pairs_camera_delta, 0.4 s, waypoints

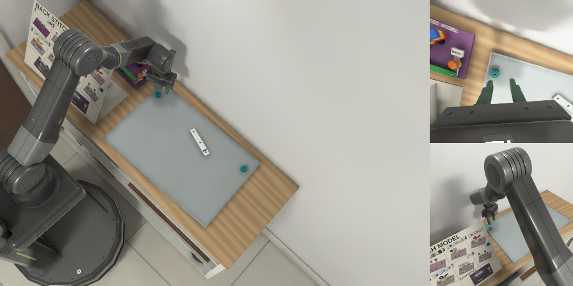R -216 -218 1633, -12 37 92, 94 34 -2, 36. Base. Camera 2376, 11 -37 -92

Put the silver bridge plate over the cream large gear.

position x=+84 y=+102 z=-21 rotation rx=+3.1 ry=-9.2 rz=-23.2 | base forward=+0 left=+0 turn_left=+0.0
